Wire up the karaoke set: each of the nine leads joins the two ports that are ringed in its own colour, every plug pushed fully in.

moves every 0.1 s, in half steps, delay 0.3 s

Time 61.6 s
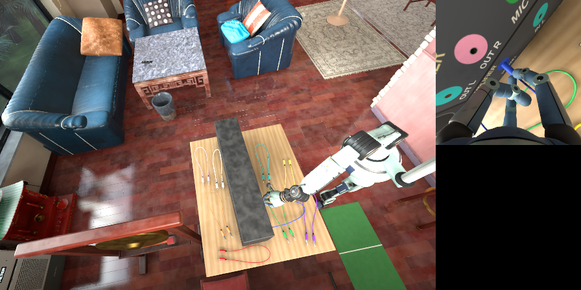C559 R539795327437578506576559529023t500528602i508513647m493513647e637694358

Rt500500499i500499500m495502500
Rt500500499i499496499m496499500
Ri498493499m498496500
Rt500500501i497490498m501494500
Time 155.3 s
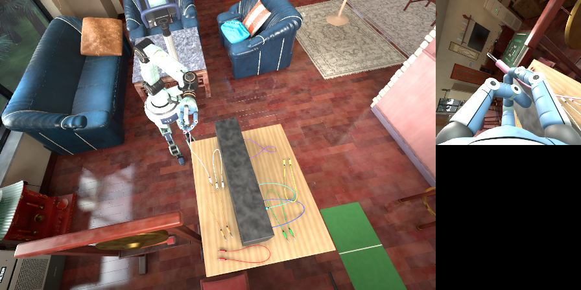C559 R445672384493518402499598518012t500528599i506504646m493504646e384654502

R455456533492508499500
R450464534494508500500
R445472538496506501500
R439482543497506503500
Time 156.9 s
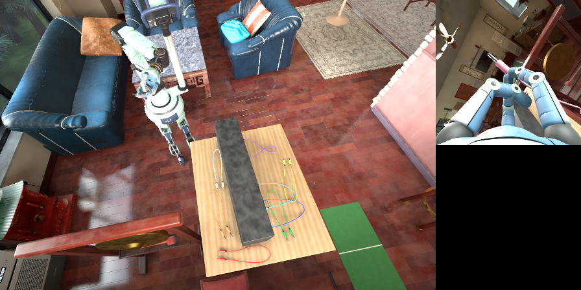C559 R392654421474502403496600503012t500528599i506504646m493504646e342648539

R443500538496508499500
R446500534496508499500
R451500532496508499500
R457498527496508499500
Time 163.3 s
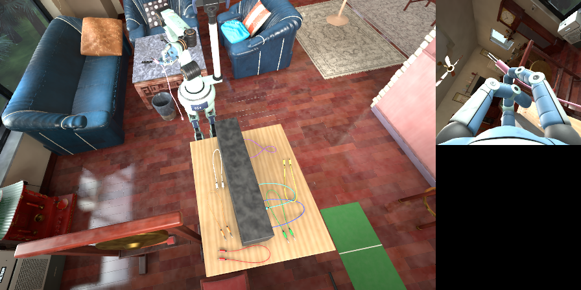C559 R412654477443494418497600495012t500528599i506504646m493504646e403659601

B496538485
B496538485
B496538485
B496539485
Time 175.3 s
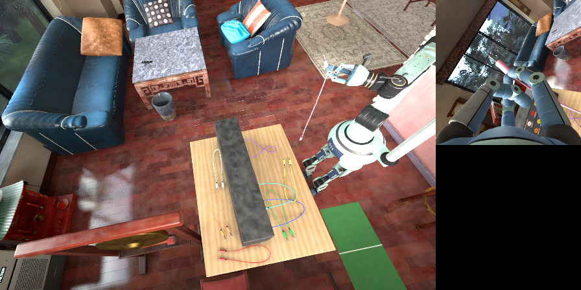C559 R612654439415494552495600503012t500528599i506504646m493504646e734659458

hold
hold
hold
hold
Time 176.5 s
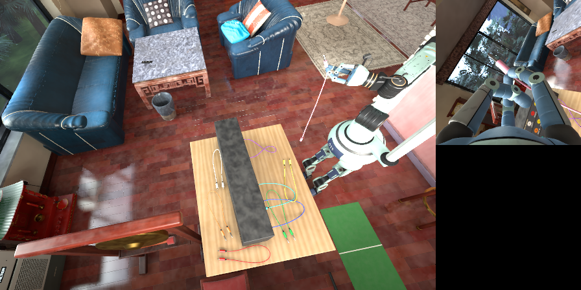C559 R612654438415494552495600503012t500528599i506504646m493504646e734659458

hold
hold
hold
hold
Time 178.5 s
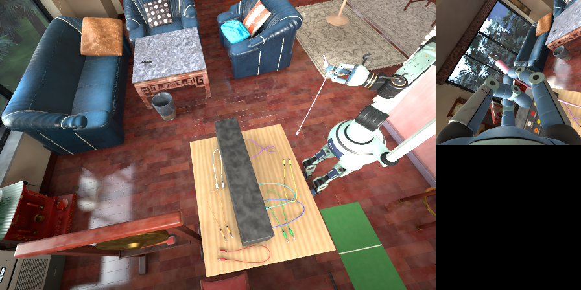C559 R612654438415494552495600503012t500528599i506504646m493504646e734659458

hold
hold
hold
hold
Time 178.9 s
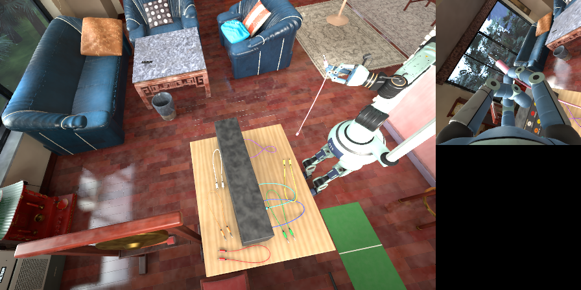C559 R612654438415494552495600503012t500528599i506504646m493504646e734659458

hold
hold
hold
hold
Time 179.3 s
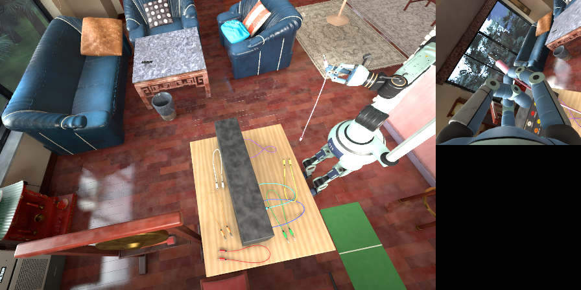C559 R612654438415494552495600503012t500528599i506504646m493504646e734659458

hold
hold
hold
hold
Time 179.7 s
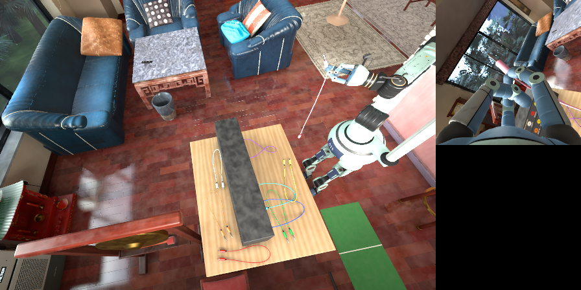C559 R612654438415494552495600503012t500528599i506504646m493504646e734659458

hold
hold
hold
hold
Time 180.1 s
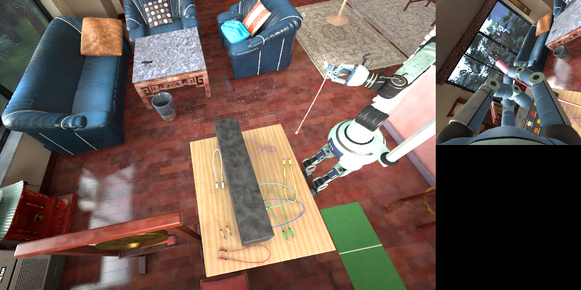C559 R612654438415494552495600503012t500528599i506504646m493504646e734659458

hold
hold
hold
hold
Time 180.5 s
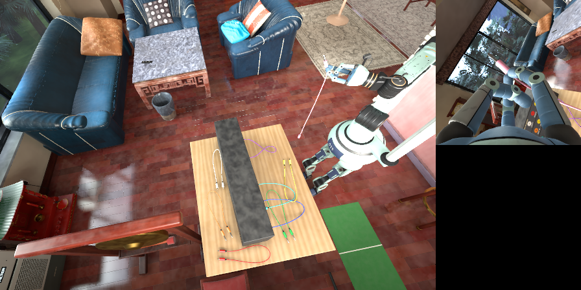C559 R612654438415494552495600503012t500528599i506504646m493504646e734659458

hold
hold
hold
hold
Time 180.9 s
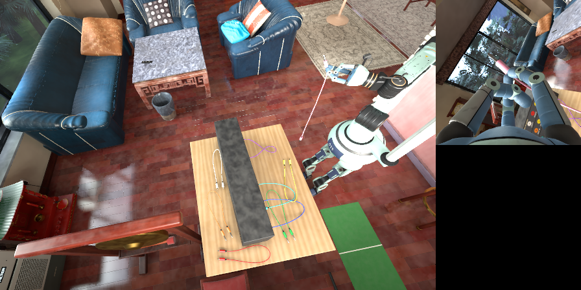C559 R612654438415494552495600503012t500528599i506504646m493504646e734659458

hold
hold
hold
hold
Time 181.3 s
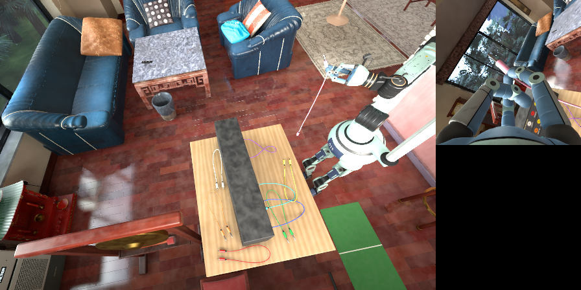C559 R612654438415494552495600503012t500528599i506504646m493504646e734659458

hold
hold
hold
hold
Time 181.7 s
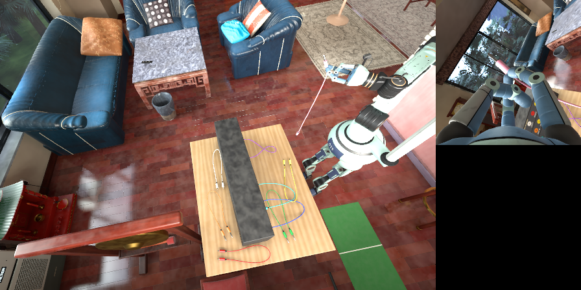C559 R612654438415494552495600503012t500528599i506504646m493504646e734659458

hold
hold
hold
hold
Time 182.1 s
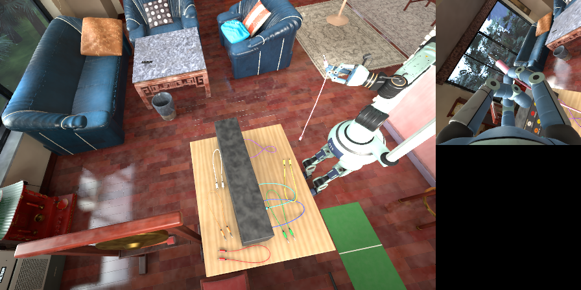C559 R612654438415494552495600503012t500528599i506504646m493504646e734659458

hold
hold
hold
hold
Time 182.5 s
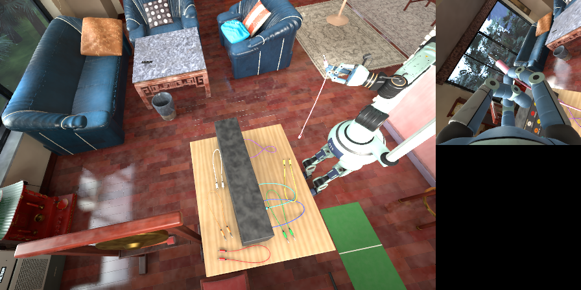C559 R612654438415494552495600503012t500528599i506504646m493504646e734659458

hold
hold
hold
hold
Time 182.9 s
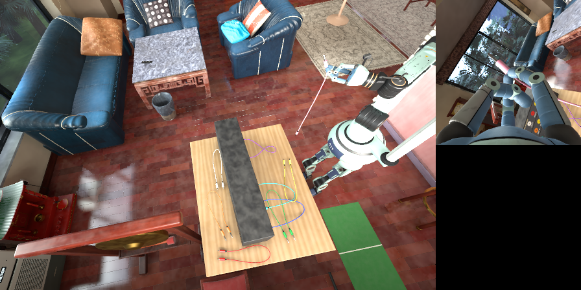C559 R612654438415494552495600503012t500528599i506504646m493504646e734659458

hold
hold
hold
hold
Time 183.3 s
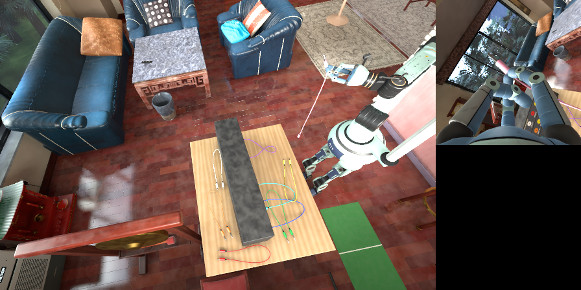C559 R612654438415494552495600503012t500528599i506504646m493504646e734659458

hold
hold
hold
hold
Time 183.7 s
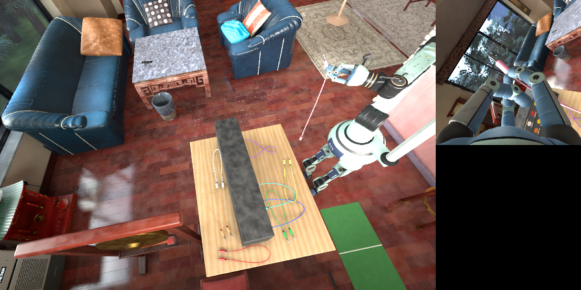C559 R612654438415494552495600503012t500528599i506504646m493504646e734659458

hold
hold
hold
R496500501500502500500
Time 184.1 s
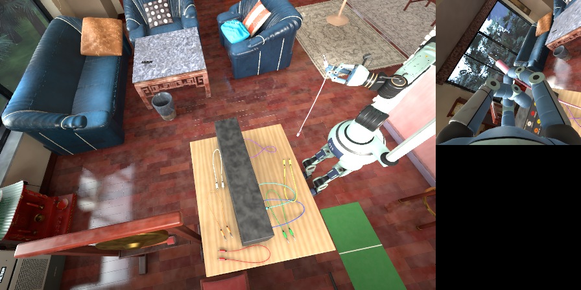C559 R612654438415494552495600503012t500528599i506504646m493504646e734659458

R491502504502504498500
R486502508503508496500
R482504511503510496500
R477504512505512495500
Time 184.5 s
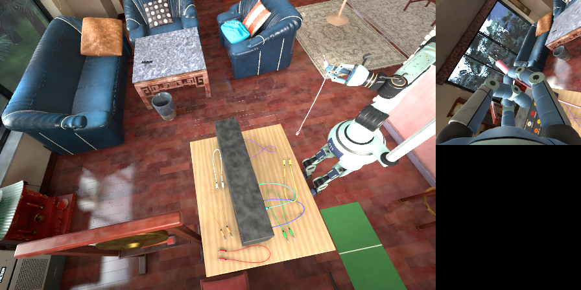C559 R612654439415494553495600503012t500528599i506504646m493504646e734658456

R473506515505512495500
R468506518505514495500
R464506520505516493500
R457508522505516493500
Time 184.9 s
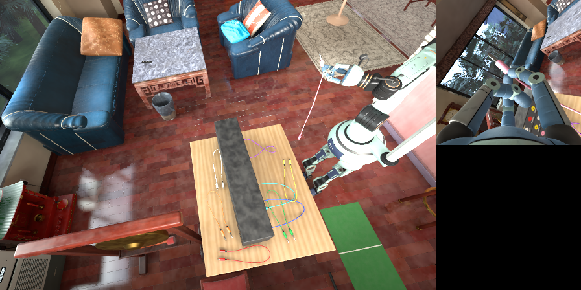C559 R607655441419495559499600507012t500528599i506504646m493504646e730655449

R452508526505518493500
R450510529505518493500
R447512531505518495500
R447514531505516495500
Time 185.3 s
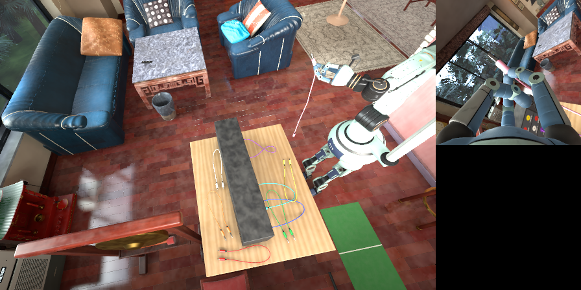C559 R599657447427497568505599510012t500528599i506504646m493504646e721650438

R449516525503512493500
R454520518501508492500
R460522509500506492500
R467524500498502491500
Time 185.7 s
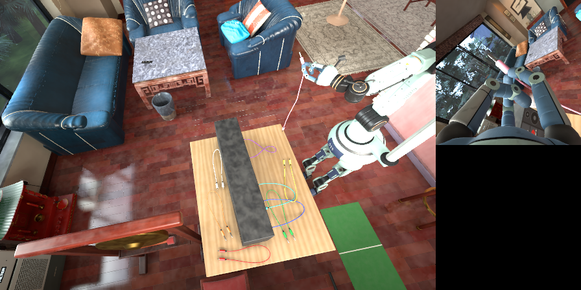C559 R588659453436498577512598513012t500528599i506504646m493504646e707647430

R473528493498498491500
R480530486498496491500
R486532479496492489500
R493536472494490489500
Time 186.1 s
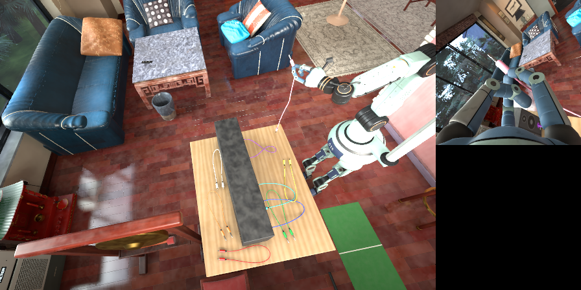C559 R579664455439503579519598511012t500528599i506504646m493504646e699646427

R499538463494488487500
R504540456492484486500
R510544449492482486500
R515548440493480484500
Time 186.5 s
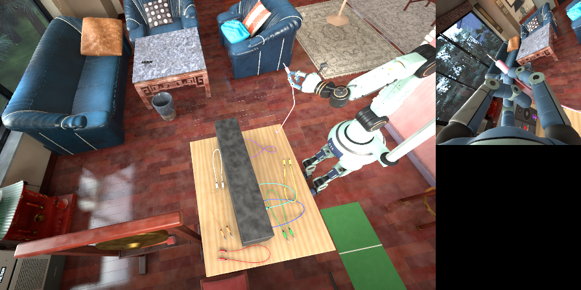C559 R576672450435510575526596509012t500528599i506504646m493504646e698646427

R519550432491476482500
R519550430489476482500
R519550430489476482500
R516552428491476482500
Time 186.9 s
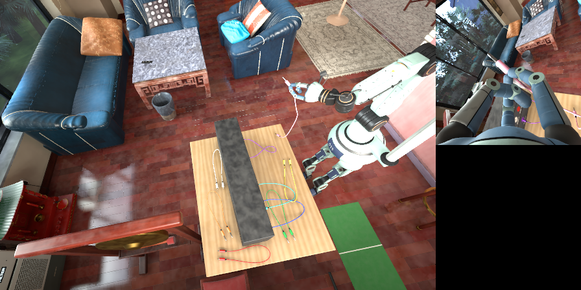C559 R578683437426522564535593509012t500528599i506504646m493504646e701647430

R516552428491476482500
R513552429492476480500
R511552429492478480500
R510554427492478480500
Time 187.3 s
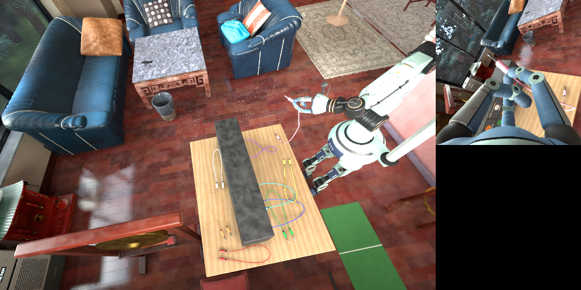C559 R582694421420536548545589510012t500528599i506504646m493504646e703647433

R508554424492478480500
R506552426492480480500
R506554424492480480500
R502554425491480482500
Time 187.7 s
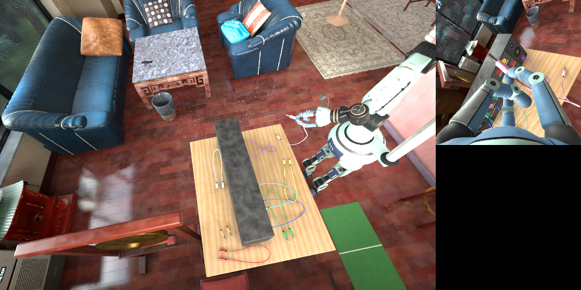C559 R584707404419550532556582513012t500528599i506504646m493504646e699647432

R498556426492482480500
R493558428492484480500
R489562427491486482500
R487562428491488482500
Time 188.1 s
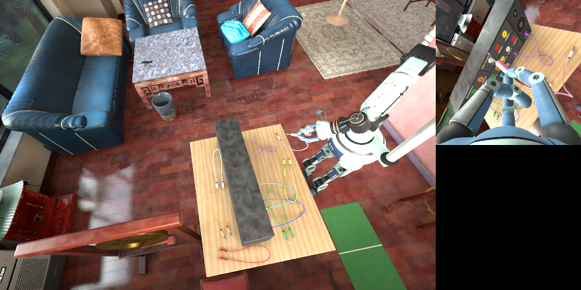C559 R585719387424563517565574518012t500528599i506504646m493504646e692647427

R485562430493488482500
R483564430493490484500
R480564431490492486500
R475564436490492486500
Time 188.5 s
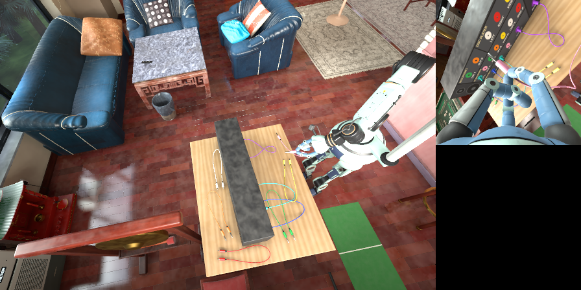C559 R583733371432573506573565520012t500528599i506504646m493504646e681649417

R472564442492492488500
R467560447494496491500
R465558451493498493500
R460556454493498495500
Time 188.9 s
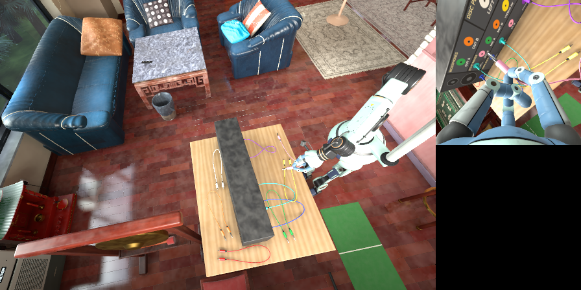C559 R578747355441581498578558522012t500528599i506504646m493504646e668654406

R459554460493498495500
R458550464494498497500
R459544468494500497500
R464538473
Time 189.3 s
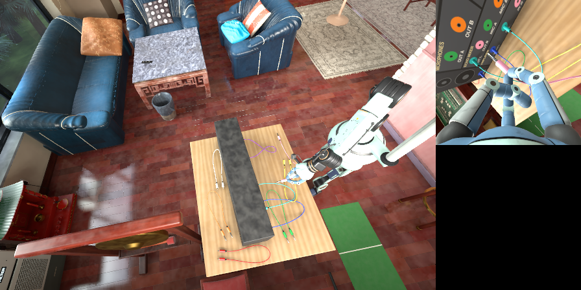C559 R570760344446584493581555520012t500528599i506504646m493504646e656662396

R468534476496500501500
R471530480496500501500
R474524485496502499500
R476518489498502502500
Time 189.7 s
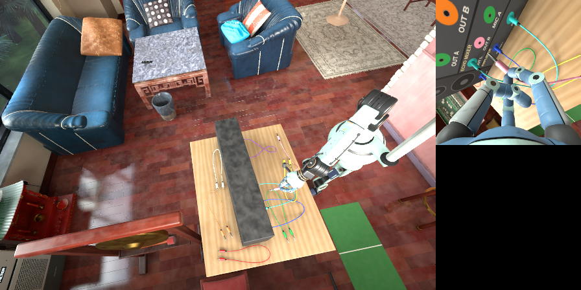C559 R561769338448585491583553519012t500528599i506504646m493504646e648671390

R477514492
R481510494
R484508497498502502500
R488506498
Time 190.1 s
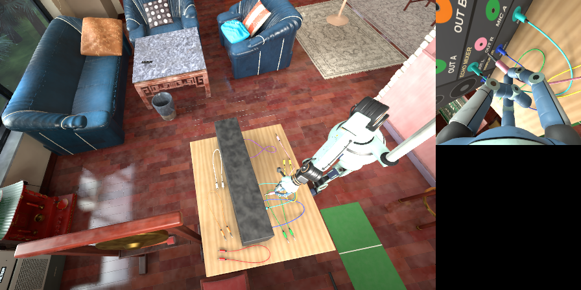C559 R555774334447584490583554517012t500528599i506504646m493504646e644676387

R492504499
hold
hold
hold
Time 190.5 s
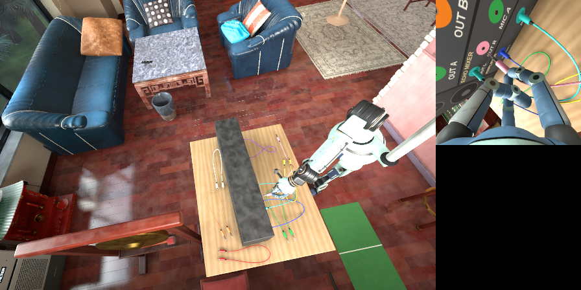C559 R552776333446584489582555515012t500528599i506504646m493504646e642678386

hold
hold
hold
R490500498
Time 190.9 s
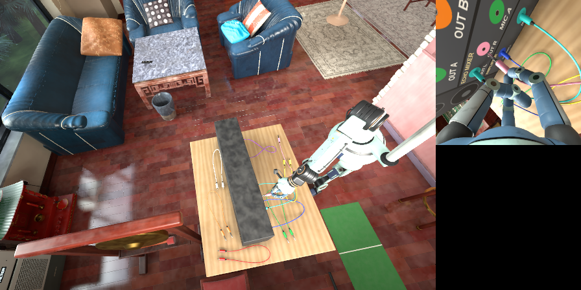C559 R552776334446584489582555515012t500528599i506504646m493504646e642678386

R482500497500498498500
R482502497
R486500497
R486500497
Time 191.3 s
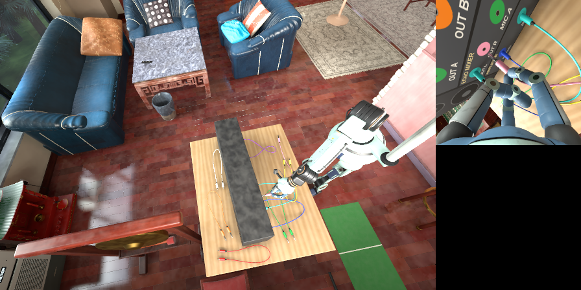C559 R551776333446584489582555516012t500528599i506504646m493504646e641679386

R484500497
R488500498
R494498499
hold
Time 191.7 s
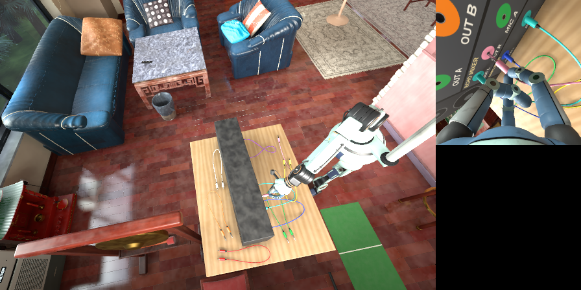C559 R547776333447584489583554516012t500528599i506504646m493504646e639681385

hold
hold
hold
hold
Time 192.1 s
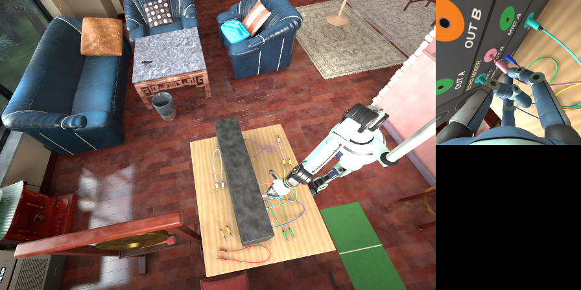C559 R546776332447584489583554516013t500528599i506504646m493504646e639681385

R500500500
Rt500500503
R494500499500500502500
R488500498499500506500t500500501
R480498496499500508500
R474496495499500508500
R472496495i482496489m518496489
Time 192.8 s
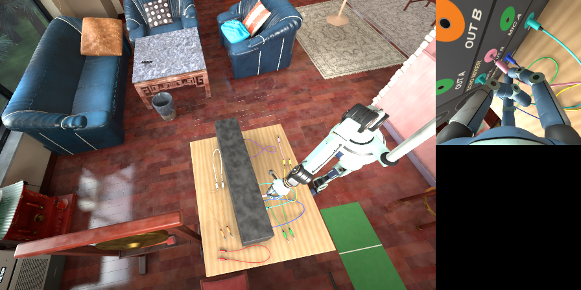C559 R545776332446583489582555516013t500528602i506504646m493504646e638682385

R471496492
R473496493
R476498496
R480498496
